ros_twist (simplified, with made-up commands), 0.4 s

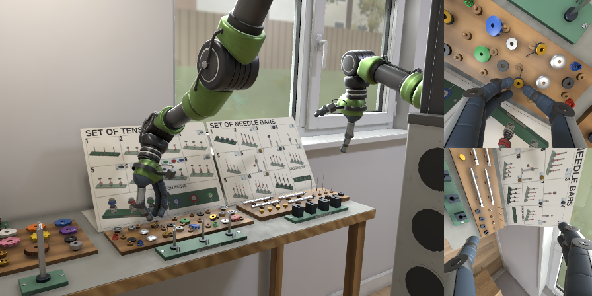R 457 -266 256, 69 -8 -72, 72 4 69, 126, tips 0 -75 146, 12 74 147, -12 74 147. L 528 316 50, -6 -10 -99, -48 88 -6, 14, tips 0 16 146, 12 -15 147, -12 -15 147. Base. Camera -420 669 423, 84 -50 -19, -51 -86 2

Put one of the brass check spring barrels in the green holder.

right_twist: {linear: {x: 0.000, y: 0.000, z: 0.000}, angular: {x: 0.00, y: 0.00, z: 0.00}}
right_gripper: {position: 0.126}
right_thumb: {thumb_x: 0.000, thumb_y: 0.000, thumb_z: 0.000}
right_index: {index_x: 0.000, index_y: 0.000, index_z: 0.000}
right_middle: {middle_x: 0.000, middle_y: 0.000, middle_z: 0.000}
left_twist: {linear: {x: -0.001, y: -0.001, z: -0.026}, angular: {x: 0.00, y: 0.00, z: -0.04}}
left_gripper: {position: 0.000}
left_thumb: {thumb_x: 0.000, thumb_y: -0.040, thumb_z: -0.016}
left_index: {index_x: 0.000, index_y: 0.031, index_z: -0.011}
left_middle: {middle_x: 0.000, middle_y: 0.031, middle_z: -0.011}
cmd_vel: {linear: {x: 0.000, y: 0.000}, angular: {z: 0.000}}
